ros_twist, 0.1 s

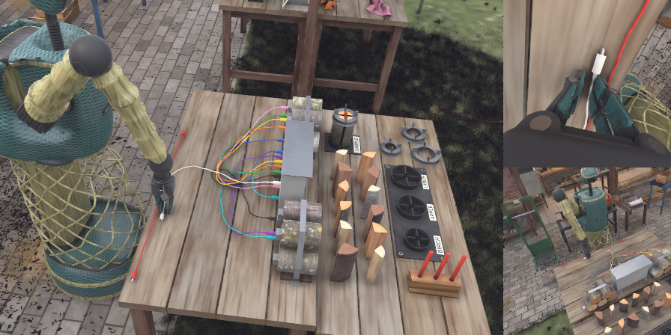R 536 -270 23, -1 1 -100, -99 -15 1, 20. Base. Camera 1082 -1440 1405, -14 72 -68, 97 22 5

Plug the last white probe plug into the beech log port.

twist: {linear: {x: -0.012, y: -0.003, z: -0.007}, angular: {x: 0.00, y: 0.00, z: 0.00}}
gripper: {position: 0.020}
cmd_vel: {linear: {x: 0.000, y: 0.000}, angular: {z: 0.00}}
